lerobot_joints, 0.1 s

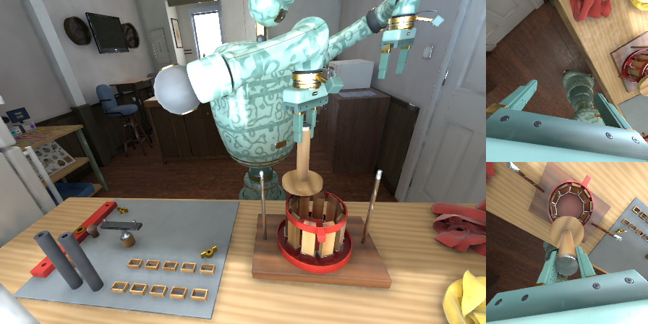R joints 99 41 -79 117 -125 127 31, 399 -161 330, -1 -1 -100, 2 -100 1, 33. L joints 138 53 -109 111 158 -118 95, 400 256 427, 0 0 -100, 0 -100 0, 110. Torso joints 376. Base. Camera 745 -577 543, -74 48 -47, 58 81 -9
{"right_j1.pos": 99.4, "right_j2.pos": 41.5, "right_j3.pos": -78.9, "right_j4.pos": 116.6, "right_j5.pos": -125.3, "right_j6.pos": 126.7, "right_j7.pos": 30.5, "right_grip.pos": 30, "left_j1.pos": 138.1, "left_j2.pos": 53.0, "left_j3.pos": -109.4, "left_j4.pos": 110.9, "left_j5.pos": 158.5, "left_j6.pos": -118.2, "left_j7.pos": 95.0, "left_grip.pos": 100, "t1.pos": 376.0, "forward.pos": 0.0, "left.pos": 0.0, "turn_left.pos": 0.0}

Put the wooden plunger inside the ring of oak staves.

{"right_j1.pos": 99.5, "right_j2.pos": 41.5, "right_j3.pos": -78.9, "right_j4.pos": 116.6, "right_j5.pos": -125.2, "right_j6.pos": 126.8, "right_j7.pos": 30.5, "right_grip.pos": 21, "left_j1.pos": 138.1, "left_j2.pos": 53.1, "left_j3.pos": -109.4, "left_j4.pos": 111.0, "left_j5.pos": 158.4, "left_j6.pos": -118.2, "left_j7.pos": 95.0, "left_grip.pos": 100, "t1.pos": 376.1, "forward.pos": 10.2, "left.pos": -2.1, "turn_left.pos": 0.6}
